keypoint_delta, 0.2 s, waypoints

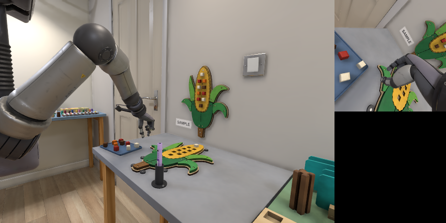R -94 208 753, 1 100 0, 60 0 80, 12, tips 12 22 104, 13 56 105, 6 36 62, -8 34 55. Base. Camera 286, 0 13 99, 100 -2 0

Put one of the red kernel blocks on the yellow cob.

R438506491501499503493499498t500500500i500499500m500500500r500500500
